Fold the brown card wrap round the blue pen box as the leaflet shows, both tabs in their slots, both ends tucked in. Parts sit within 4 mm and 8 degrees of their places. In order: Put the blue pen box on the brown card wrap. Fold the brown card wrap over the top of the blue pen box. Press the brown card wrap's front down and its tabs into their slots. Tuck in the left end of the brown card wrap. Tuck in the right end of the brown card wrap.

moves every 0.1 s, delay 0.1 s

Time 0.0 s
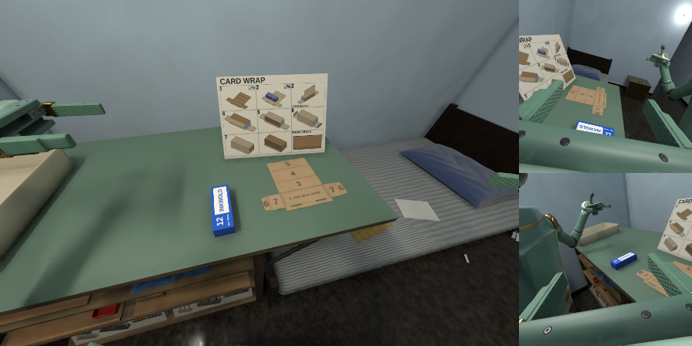C544 R579546277404507526526498597110e613597220 L427536319597506525525497403110e379587257

hold
B500498501
B500493505
B500486510
R501500499 L501499499 B501479515
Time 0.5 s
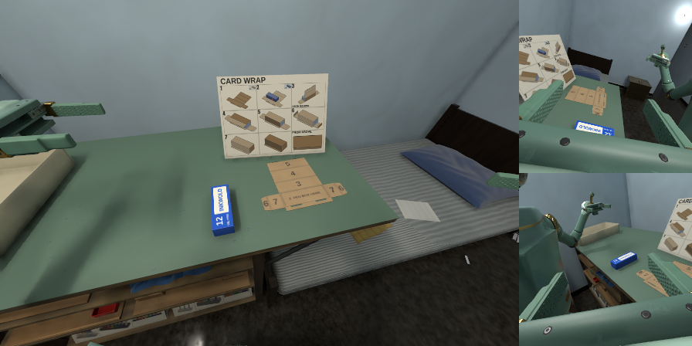C544 R579546277404507526526498597110e613597220 L427537319597506525525497403110e380587257

B501473520
B502466525
B502460529
B502454533
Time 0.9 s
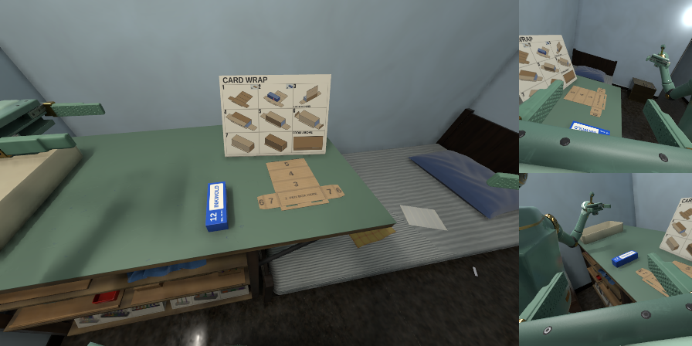C544 R579546277404507526526498597110e613597220 L427537319597506525525497403110e380587257

B503448537
B504445539
B504440543
B504436546
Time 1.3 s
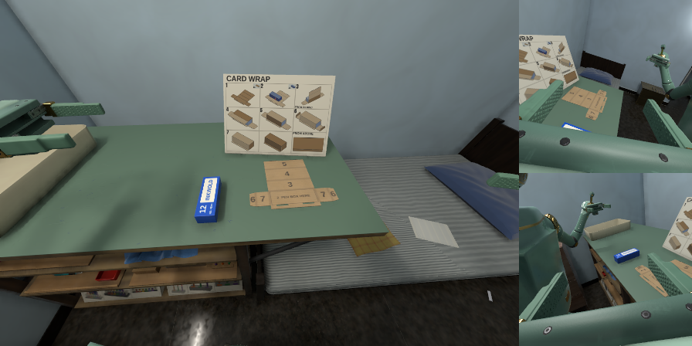C544 R579546277404507526526498597110e610597218 L427537319597506525525497403110e377587259

B504435547
B504433548
B505431549
R501500500 B505431549
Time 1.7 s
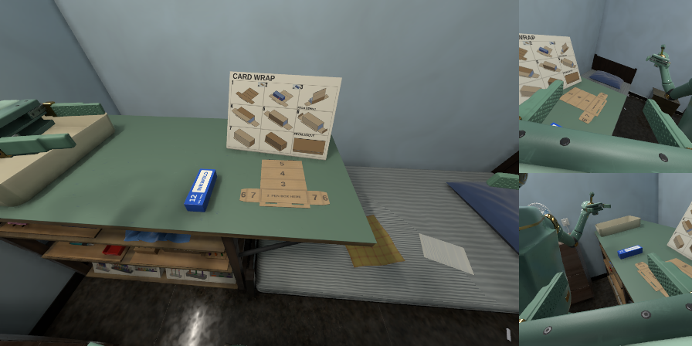C544 R579546277404507526526498597110e613597220 L427537319597506525525497403110e380587257

B505433549
B504433548
B504437545
B504439544
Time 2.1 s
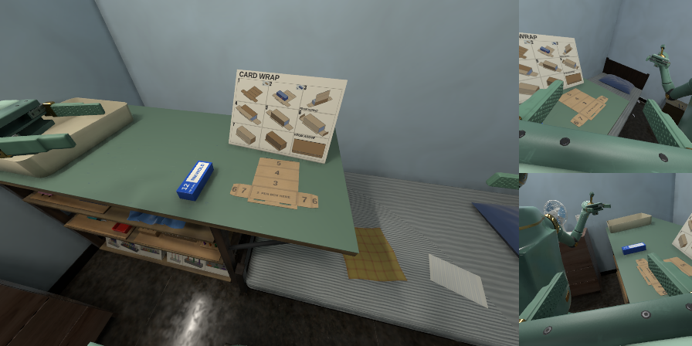C544 R579546277404507526526498597110e613597220 L427536319597507525525497403110e379587257

B503443541
B503446539
B503453534
B502457531
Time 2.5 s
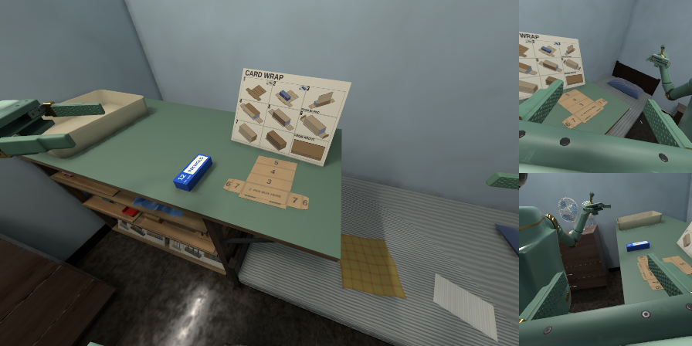C544 R579546277404507526526498597110e610597219 L427536319597507525525497403110e377587259

B502464526
B501470521
B501477516
B501484512
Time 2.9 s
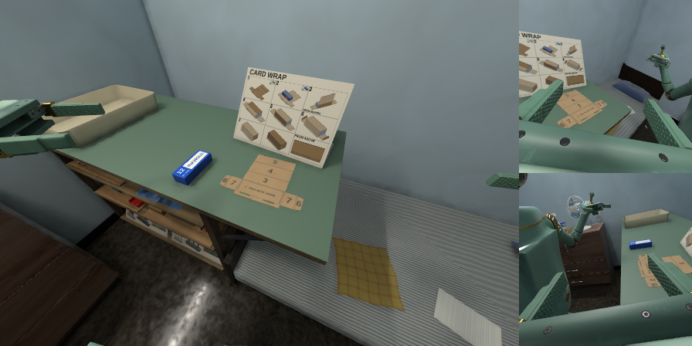C544 R579546277404507526526498597110e613597220 L427536319597507525525497403110e379587257

L499500500 B500490507
hold
hold
hold
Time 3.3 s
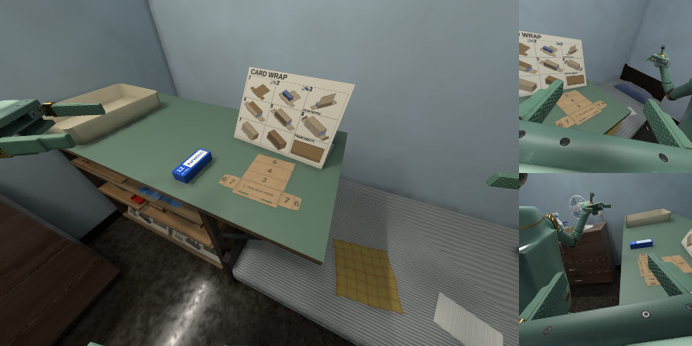C544 R579546277404507526526498597110e613597220 L427536319597507525525497403110e379587257

hold
hold
hold
hold
R498498504498503497460 L499498503498497502478
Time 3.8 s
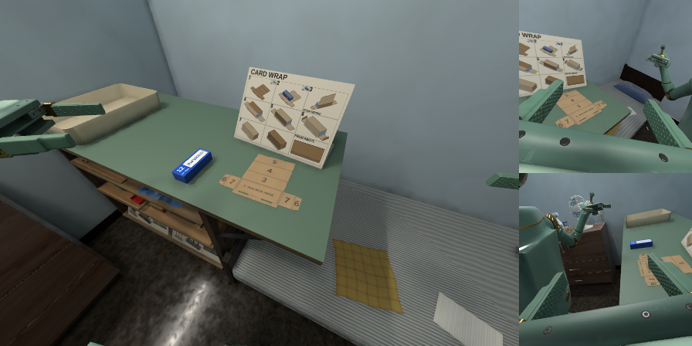C544 R579546277404507526526498597110e613597220 L427536319597507525525497403110e379587257

R495496509495506494500 L497497506496492504500
R490494516491510489500 L495496512493486508500
R486494522488514485500 L493498517489482511500
R482497528485517482500 L493502520488478513500
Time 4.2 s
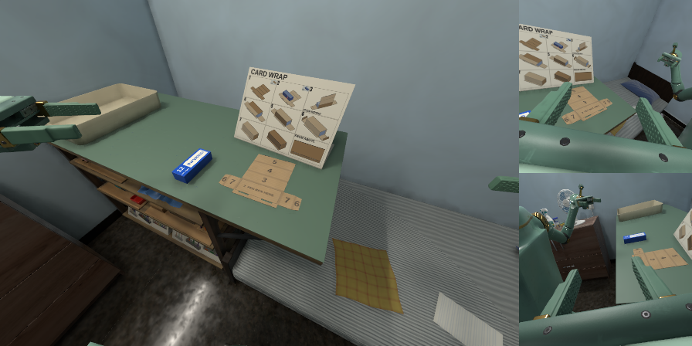C544 R577545281407517532533502594070e616593222 L426536322593514534535493407088e377584256

R478502531484517480500 L494508521488476514500
R474511533484517480500e522455526 L497516522487475514500
R472519533485516481500e512460534 L499525523488476514500
R468528535486513482500e502469542 L502536525489476515500
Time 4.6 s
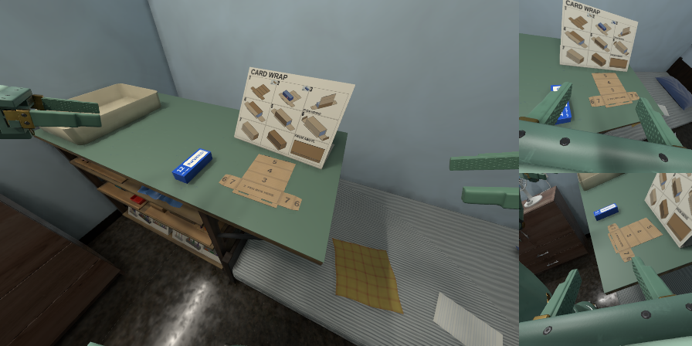C544 R568546294425550544555510583070e627576230 L424539331573539557565487425088e370573255

R465535535488510484500e491480548 L504545526490477515500
R465542532491506488500 L507552526491480513500
R464546531494502491500 L509558526493483511500
R465548529497498495500 L510560525497487508500e499485511
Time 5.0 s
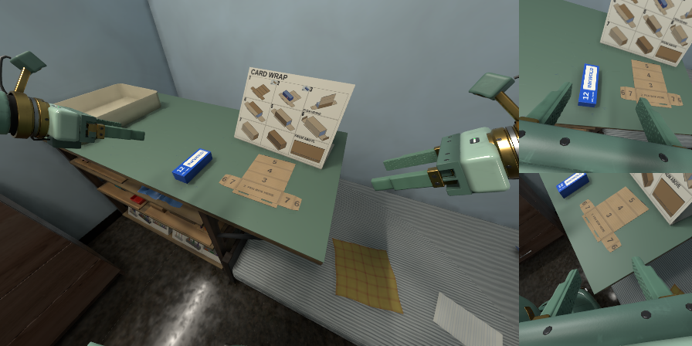C544 R554560308445572542569510572070e624568248 L426557342542560568587493452088e367563255

R465549528501495498500 L509560524501492505500e505501513
R466550527505490502500 L509556524504497502500
R466550526508486505500 L508552523506502499500
R469546524511484508500 L507540518506504497500
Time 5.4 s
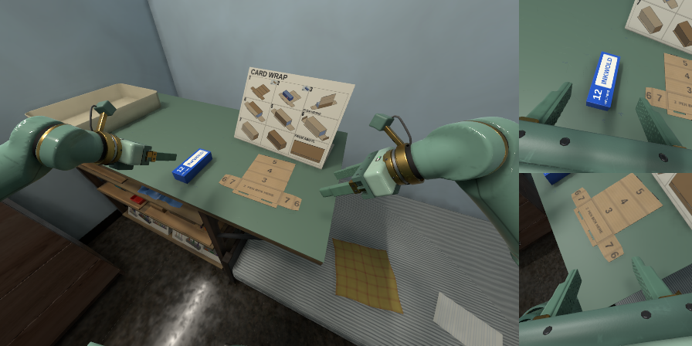C544 R540580320445574538564508577070e614577256 L429581353527564572593501464088e368562260

R473540520513483510500 L504528512505504497500
R482529514511486509500e481527491 L502513506
R489519509508491507500
R494508504505495504500
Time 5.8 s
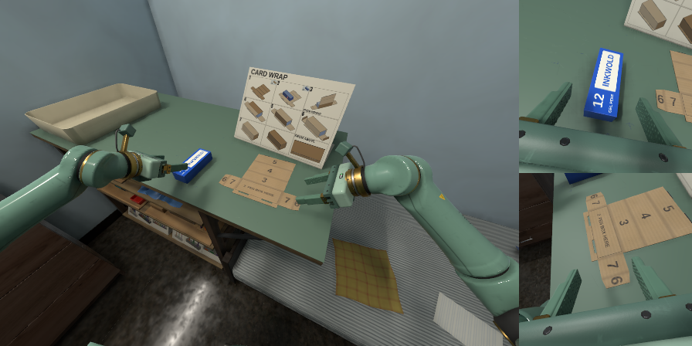C544 R530596329429561534545502590070e605589254 L431593359533558575592500460088e372573259

hold
L500500499
hold
R500501500500500500503 L501501500
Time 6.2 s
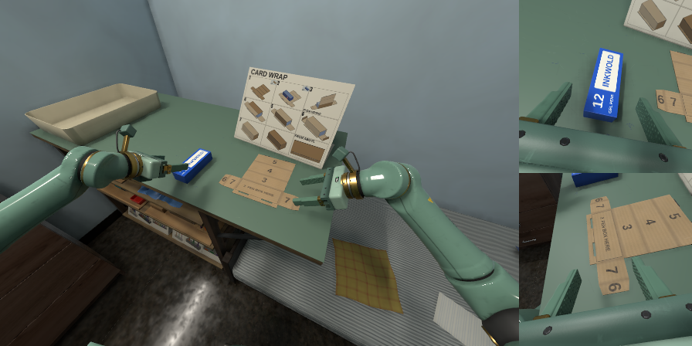C544 R528598330425557533540500591070e604592253 L431593359533558575592500460088e372573259

R498506501 L503506505501501500500
R495513502499500500500 L506513510
R492523503 L508523517500501500500
R490529505 L511529521500501500500
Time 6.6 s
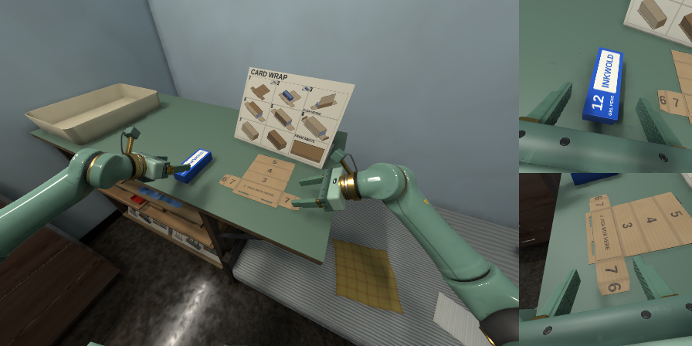C544 R528600331425557533540500591073e602593254 L432595360534557575591500459088e374576260

R491527504 L513529523
R494520503 L512524522
R497511501 L508516517
R499505500 L505510511
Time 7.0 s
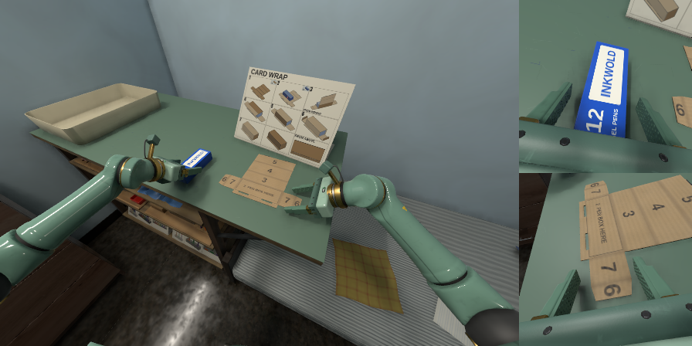C544 R524612333425557533540500591073e599596253 L437607370534557574591500458088e382585267

L502504506
L501502502
hold
L500499500500500500460
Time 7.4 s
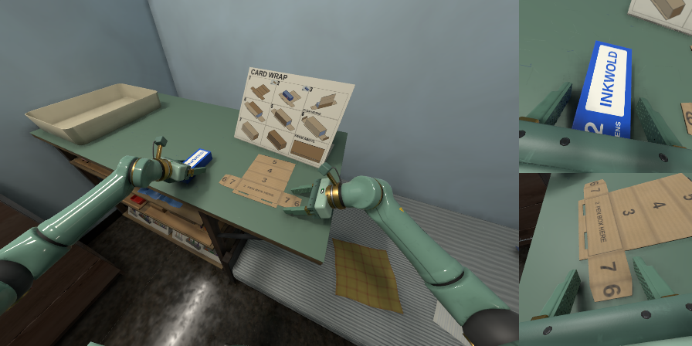C544 R523613333425557533541501591073e598597253 L439610374534557574591500458088e385587269

L500499500500500500460
L500499500500500500460
L500500499500500500460
L500500500500500500490
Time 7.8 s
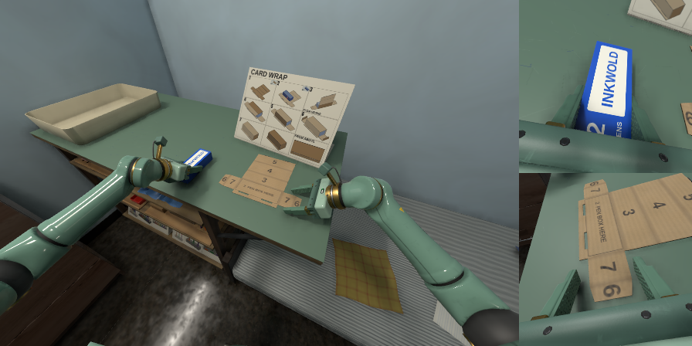C544 R523613333425557533541501591073e598597253 L439610374534557574591500458054e385587269

L500500500500500500490
L500500500500500500490
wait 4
R500502500500500499479 L500495500500501501500
L502489499500502501500
L506482497501505500500
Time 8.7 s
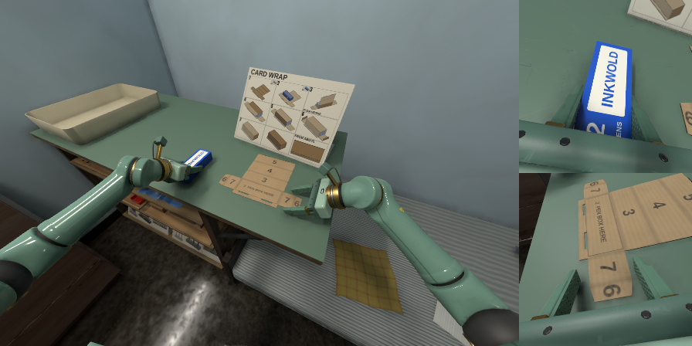C544 R523612333425557533540501591068e598597253 L439610374535558574591500458054e385587269

L511479494500508499500
R500501499 L516479491500512499500
R499500496500501499496 L521482488500516500500
R497500491500502500500 L524487486501518500500
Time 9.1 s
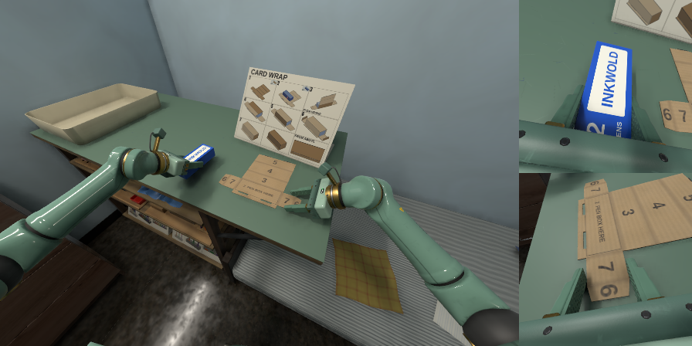C544 R523612333425557533540501591055e598597253 L443602371543557570585500448054e383582271

R494499486500503500500 L525490485501519500500
R493499484500504500500 L525496485500520500500
R492499484500504500500 L524499485500520500500
R492499483500504500500 L524501485500519499500
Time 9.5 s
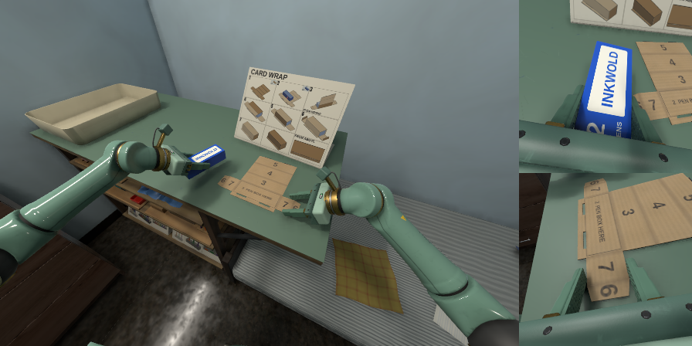C544 R522612329426558535544500590055e599598249 L452598366557557559571501430054e382579274

R493499483500504500500 L524501484500519500500
R495499486500503500500 L524501484500519500500
R496499491500502501500 L523501484500519500500
R498499495 L523501484499519500500
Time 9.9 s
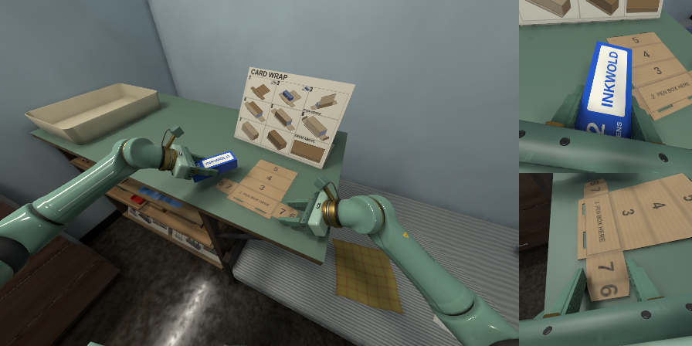C544 R519612322429558540549500587055e599601244 L463599359572557538546501411054e384579277

R499500498500500500515 L523501484499519500500
L522501484500519500500
R501498499 L522501484500519499500
R505489496e503499498 L522500484500519500500
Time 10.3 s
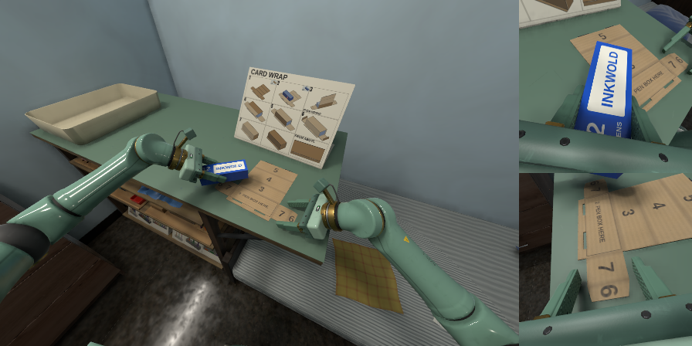C544 R518612321429558540550501587070e599601243 L472600352580558516520500402054e389579283

R510480494 L522500484500518500500
R513476493 L521501484500518500500
R512477493 L520501484500519500500
R507485495 L521501484500519500500
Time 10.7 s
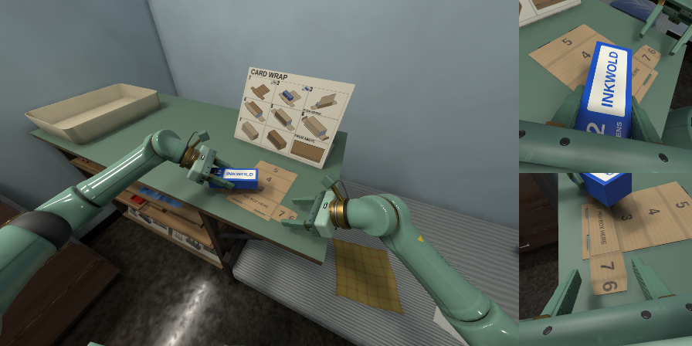C544 R521607319429558541550501587070e602599243 L480600347582557497496501400054e395579289

L521501484500519500500
L520501484500519500500
L518501485500518500500
L515504487500514500500
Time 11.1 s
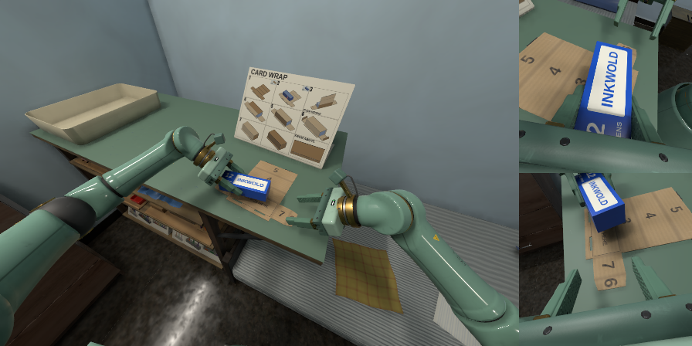C544 R523602318429558540550501587070e604598243 L490601339577557472465501406054e404577297

L512507490500511500500
R500499499 L507508494500507500500
L503507497
hold
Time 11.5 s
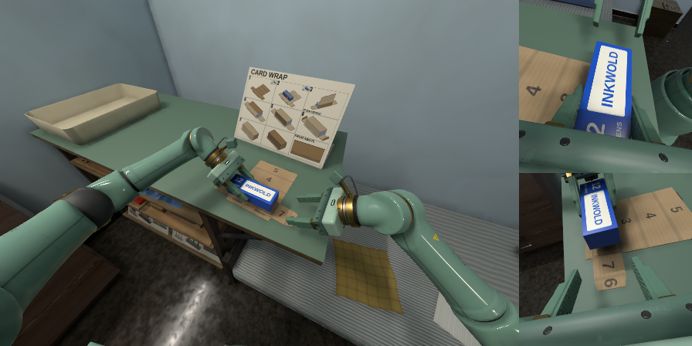C544 R523602318429558540550501587070e604598243 L495604335571557459450500413054e411577301

L500501499500500500500
hold
hold
hold
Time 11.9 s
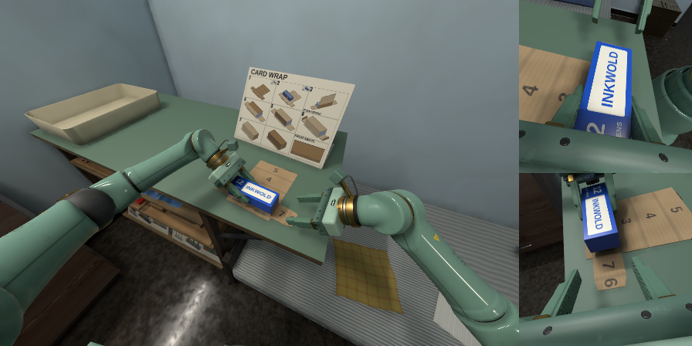C544 R523602318429558540550501587070e604598243 L495605335571557459450500414054e411577301

hold
hold
L500498499
R500499499
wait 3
L499503500500501500500
L498507501
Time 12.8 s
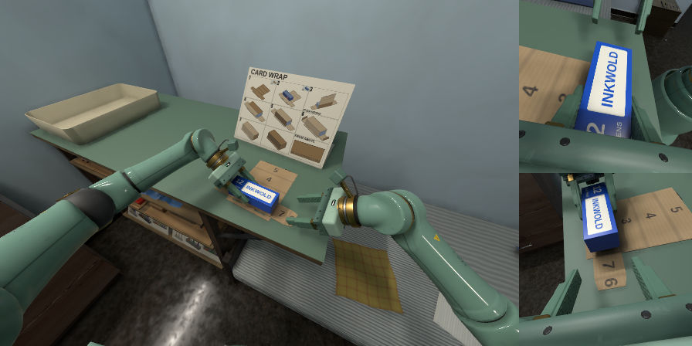C544 R523602317429558540550501587070e604598243 L495605335571557459450500414054e411577301

L499509501500501500500
L499509500
L500506499
R501499501501501500460 L500504499500500500518
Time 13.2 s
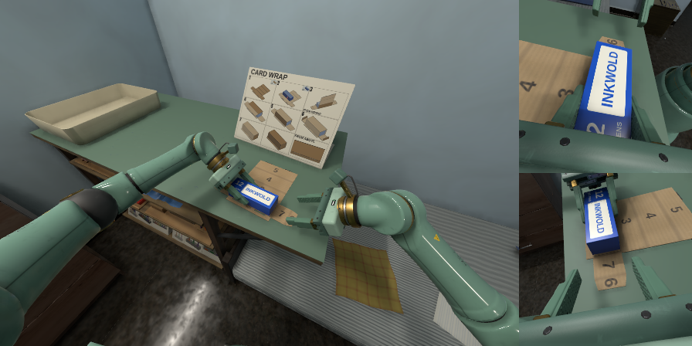C544 R523602317429558540550501587070e604598243 L495609335570557458448500414054e412577301

R503500506501501500460
R505502513500500500460
R509504525500500500470
R513506534 L499499501
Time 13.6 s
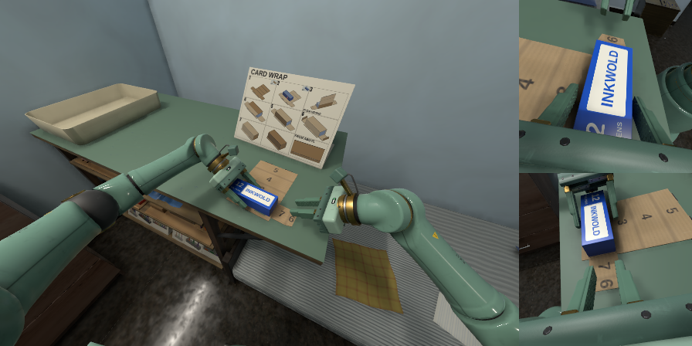C544 R525603320429558541550500586015e604597244 L495610335570557458448500414072e412578301

R516507540 L494496503
R517507542500501500500 L488494506
R517507543 L478495512
R517507544e487492525 L469498518
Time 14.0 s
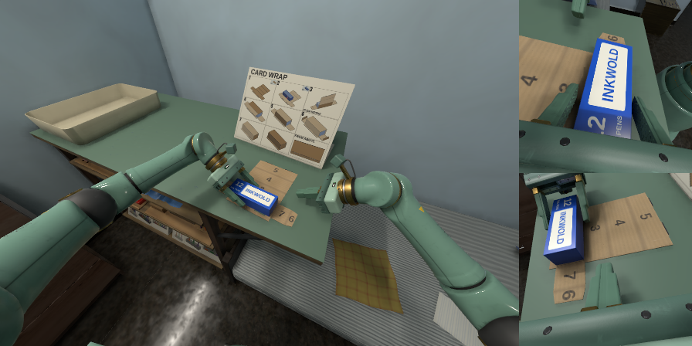C544 R530605334429557541550501586000e602594252 L493609336570557458449500414072e411577301

R516507542501501499500 L463502522
R515506538 L462506522
R512504529 L467506519500501501500
R508502519 L474506514
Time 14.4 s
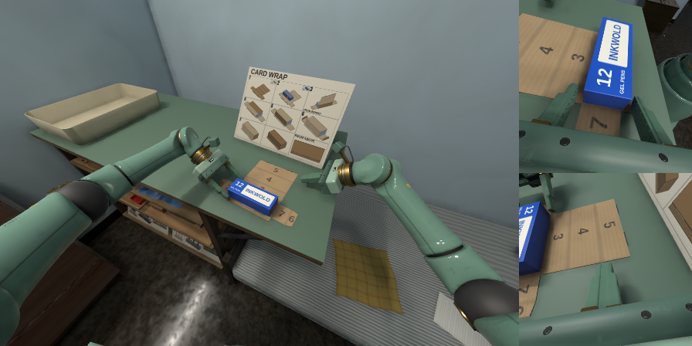C545 R537608353429557542551500586000e597590262 L479609345571557458449500414072e409572302

R504501510 L485505508
L495504502
L499503500
R500500500500501500500
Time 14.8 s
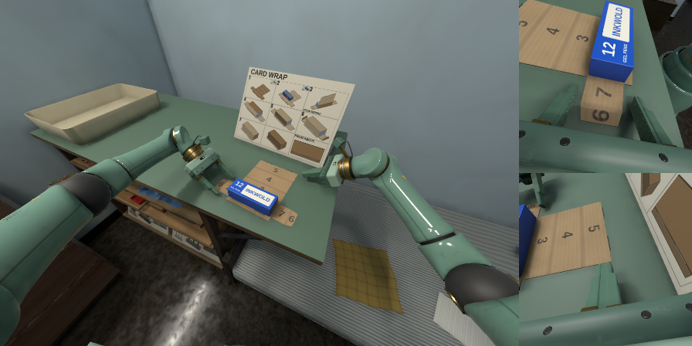C544 R539609359430557542551500586000e594588266 L472611349570557457448500415072e411569305

R500500500
hold
hold
L501502500
R499500500 L502502500500500501480
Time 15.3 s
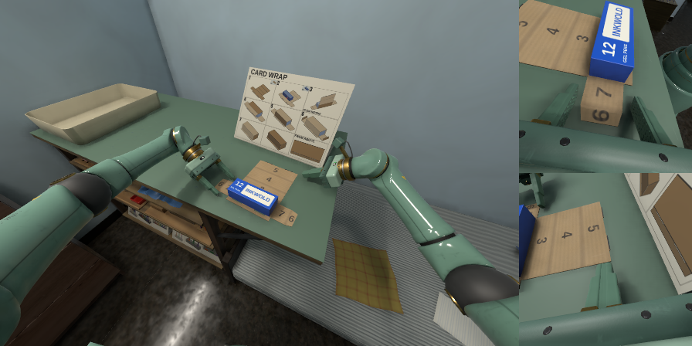C544 R539609359430557543552500585000e594588266 L472611349570557457448500415072e411570305

hold
R499501501
R499501501
L501501500501500500500
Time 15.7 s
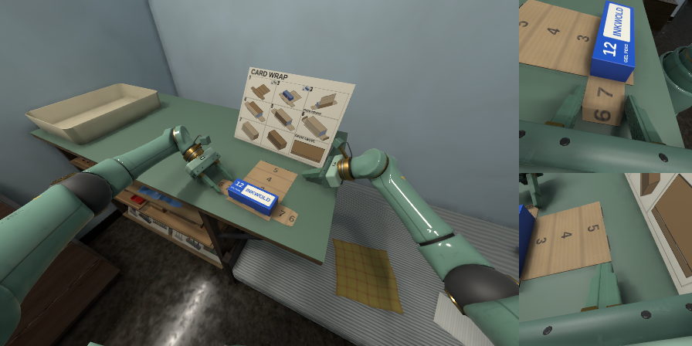C544 R539609359430557543552500585000e594588266 L472611350570557457448500415055e411569305

R499500500 L501500499505500498496
R498501500 L501498499509500495500
R496501501 L501497499511500493500
R494502503 L501496498511500493500
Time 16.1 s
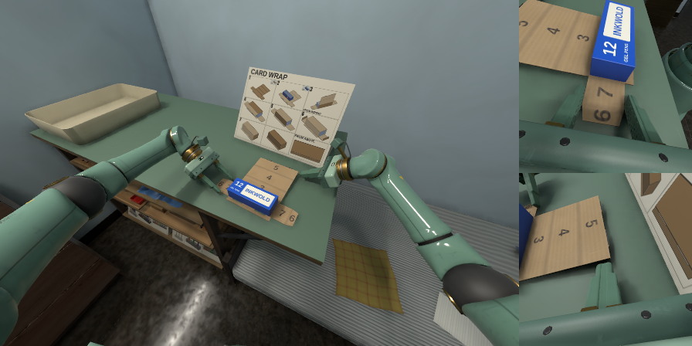C544 R538610359430557543552500585000e594588266 L472610349573557462448509415055e409570303

R489502507 L501497499508500496500
R485501509 L501499499502500499500
R489500506 L501502500495500503500
R495499502 L501504500491500506500
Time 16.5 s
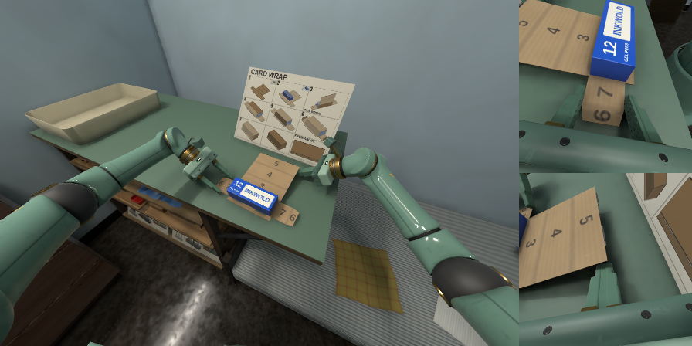C544 R534611362430557543552500585000e590588269 L472609349575556466449518416055e405572300

L501504500492500506500
L501503500494500503514
L501502500497500501509
L500501499
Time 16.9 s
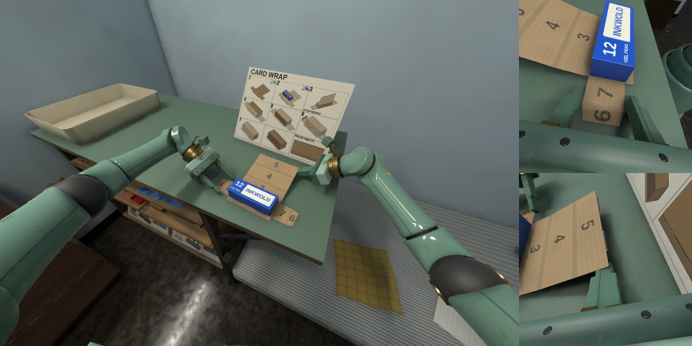C544 R533611362430557543552500585000e589588269 L472611349571557460448505415060e410570304

hold
L500499499
L500491499497500498500
L500481497493500496500
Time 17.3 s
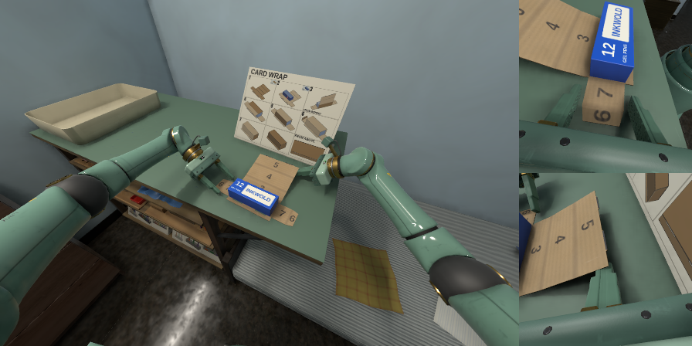C544 R533611362430557543552500585000e589588269 L472610349571557459448504415064e410570304

L503474493491500492500
L507473489492500489460
L510480485493500488460
L512488484494500489460
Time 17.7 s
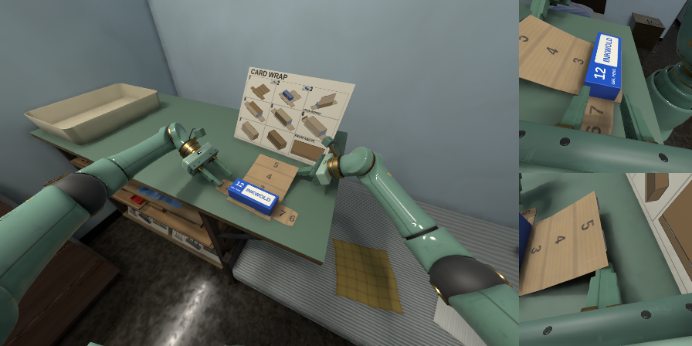C544 R533611362430557543552500585000e590588269 L474600346577543453448500415028e409569304

L512496486495500492476
L510501490496500495500e503514494
L506506494498500497500e504511495
L503509496
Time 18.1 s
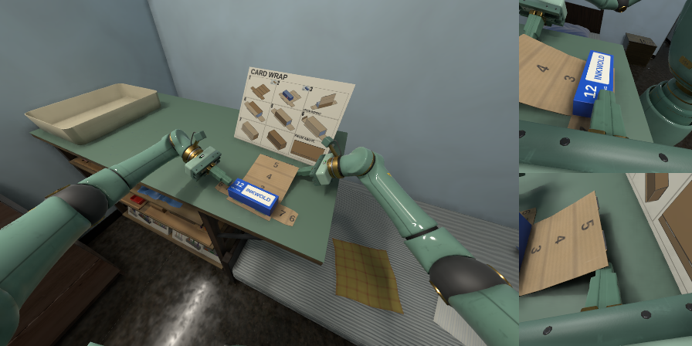C544 R533611362430557543552500585000e590588269 L478599342581532451448500415000e408574301

L501506498
hold
hold
hold
hold
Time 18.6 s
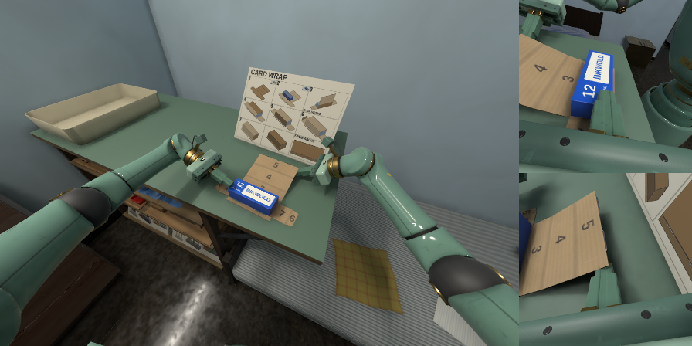C544 R533611363430557543552500585000e589588270 L479601341581530450448500415000e409576301

R497489497 L499504500
R493478493 L499505500
R490470488
R487469483e506498498
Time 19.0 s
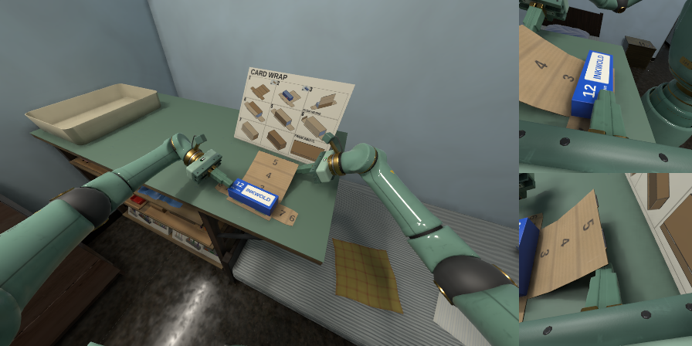C544 R532605361430557543552500585000e591587270 L478601341582530450448500415000e409576301

R485469479e506500497
R482470475
R480474472
R480478471 L500505500
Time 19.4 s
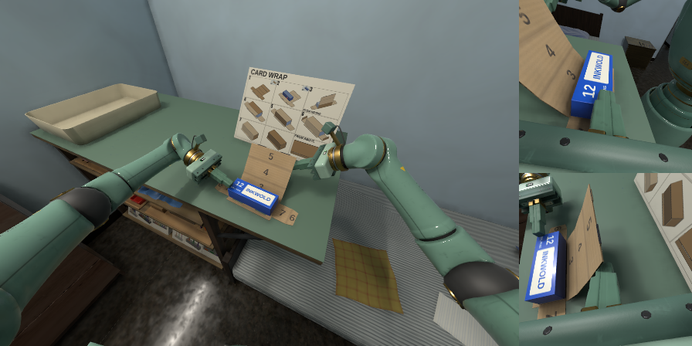C544 R527594353430557543552500585000e594586268 L478601341582529450448500415000e409576301

R478481471
R477483473499499501520
R477486480494499504500
R478488489489499507540
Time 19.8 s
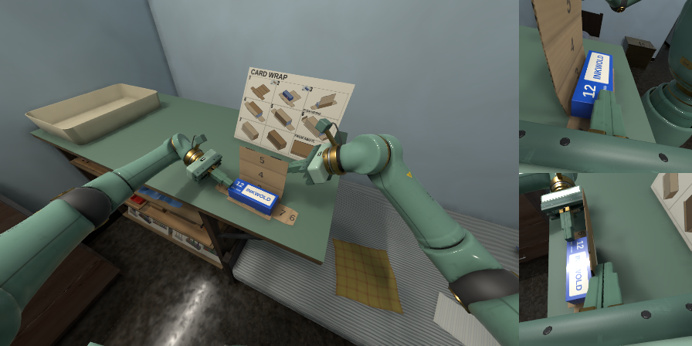C544 R517585340430558542552501585015e595587267 L479601341582530450448500415000e410576301

R478493497485500509532
R477500501484500510540
R479509501483500510532
R481517499484500510519e479512500
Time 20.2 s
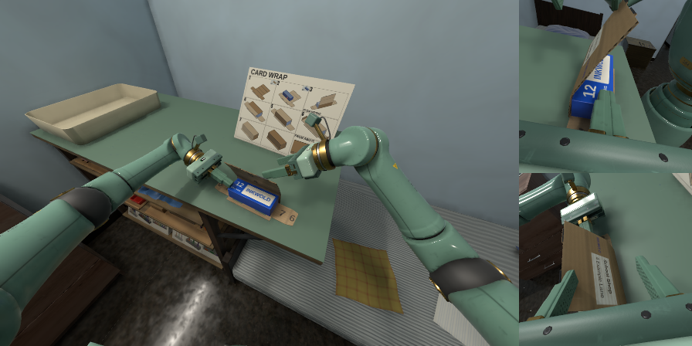C544 R509583339423556531550522583079e589586271 L479601341582530450448500415000e410576301

R484523494486500508500e482517493
R486526488489500507505
R490525486
R492521487500500499492
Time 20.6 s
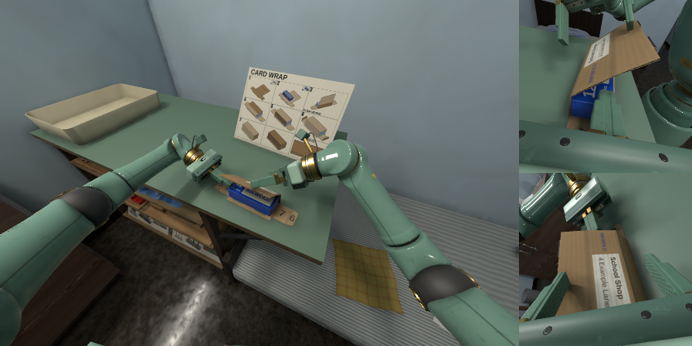C544 R501593335416550519545547576103e582592269 L479601341582529450448500415000e410576301

R493516489505500497500
R494512490507500496491
R496511493510500494500
R497511496512500492491
